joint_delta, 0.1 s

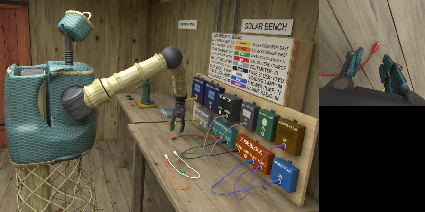R joints 120 6 42 91 131 57 11, 745 57 66, -8 -6 -99, -72 70 2, 54. Torso joints 653. Base. Camera -94 -1675 726, 36 90 -26, 93 -36 5

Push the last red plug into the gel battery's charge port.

R499490488501499482546500 B500500500
